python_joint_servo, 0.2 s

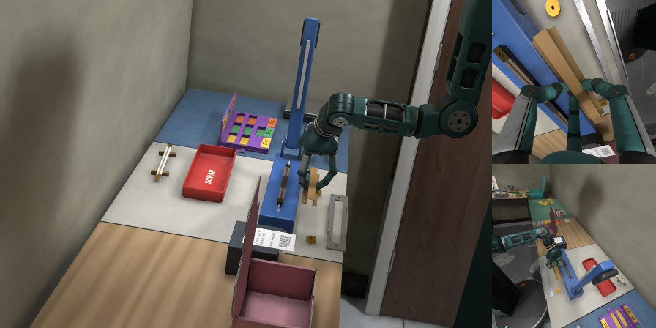R joints -27 -7 100 -39 -75 -110, 372 49 99, 4 0 -100, -79 62 -3, 21, tips 0 -17 151, 19 11 153, -14 8 151. Torso joints 835. Base. Camera -256 1691 938, 40 -81 -42, -87 -49 11
arm.servo_j([-0.474, -0.126, 1.737, -0.685, -1.308, -1.916])
arm.gripper.move(0.021)
arm.move_thumb(0.000, -0.017, 0.151)
arm.move_index(0.019, 0.011, 0.153)
arm.move_middle(-0.014, 0.008, 0.151)
torso.move(0.835)
base.move(0.000, 0.000, 0.000)

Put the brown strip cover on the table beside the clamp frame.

arm.servo_j([-0.475, -0.140, 1.578, -0.709, -1.191, -1.808])
arm.gripper.move(0.006)
arm.move_thumb(0.000, -0.014, 0.150)
arm.move_index(0.011, 0.006, 0.149)
arm.move_middle(-0.010, 0.006, 0.149)
